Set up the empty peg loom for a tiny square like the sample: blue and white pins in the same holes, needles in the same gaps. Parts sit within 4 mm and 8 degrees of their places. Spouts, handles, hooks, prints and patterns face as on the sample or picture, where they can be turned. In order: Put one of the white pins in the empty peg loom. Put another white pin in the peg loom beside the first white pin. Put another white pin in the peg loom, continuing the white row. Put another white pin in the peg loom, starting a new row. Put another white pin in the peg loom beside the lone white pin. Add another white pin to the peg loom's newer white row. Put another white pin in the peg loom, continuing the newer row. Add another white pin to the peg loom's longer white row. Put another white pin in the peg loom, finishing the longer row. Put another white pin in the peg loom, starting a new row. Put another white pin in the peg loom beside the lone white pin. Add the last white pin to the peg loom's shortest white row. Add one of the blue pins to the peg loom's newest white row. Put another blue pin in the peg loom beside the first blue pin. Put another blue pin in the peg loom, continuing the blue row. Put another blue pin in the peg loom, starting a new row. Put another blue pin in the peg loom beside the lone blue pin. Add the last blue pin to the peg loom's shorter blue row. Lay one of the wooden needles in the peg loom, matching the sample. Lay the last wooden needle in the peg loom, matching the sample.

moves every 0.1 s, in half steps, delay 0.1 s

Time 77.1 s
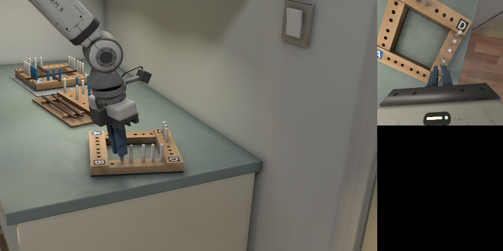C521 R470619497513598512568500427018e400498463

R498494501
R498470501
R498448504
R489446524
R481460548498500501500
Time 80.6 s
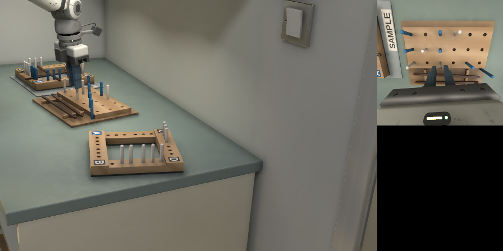C521 R425615603506600506569500427018e389526518

R499510498
hold
hold
R500498500500500500482
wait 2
R500500500
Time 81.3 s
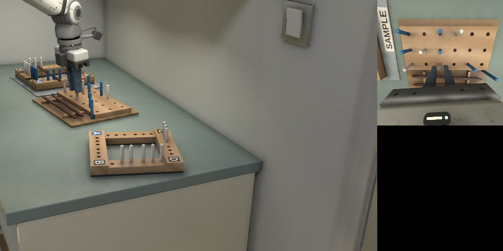C521 R425617603506600506569500427017e389527519

hold
hold
R500488500
R500466500
R501440494
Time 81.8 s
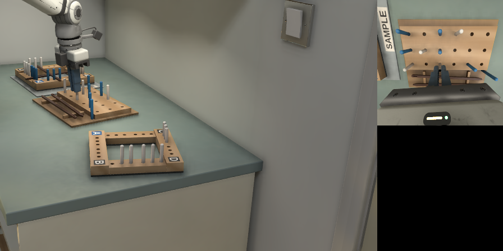C521 R425617603506600506569500427006e389526519

R505420485
R513420465
R524442437
R532468413
R536488401
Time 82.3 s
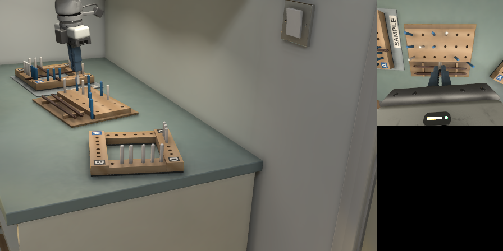C521 R428599596507600507569500427006e389517510

R538496397
R538500397
R537500395
R537500395
R538498397
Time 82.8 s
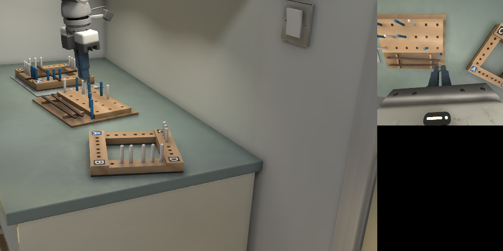C521 R440598565506600507569501427006e389502488

R538498397
R538500397
R537500395
R537498395497500499500
R537498395
